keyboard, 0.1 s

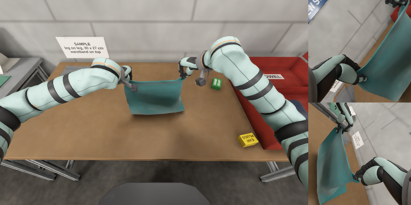R 118 363 428, 0 98 21, -64 -16 75, 0, tips 11 42 102, 17 38 103, 3 46 106. L -106 398 428, 0 98 21, -17 21 -96, 0, tips 14 -30 105, 19 -43 106, 3 -37 105. Base. Head 0 49. Camera 1467, 0 78 63, 100 0 0

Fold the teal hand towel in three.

R> f9 s9 k1 L> d1 f9 s8 k1
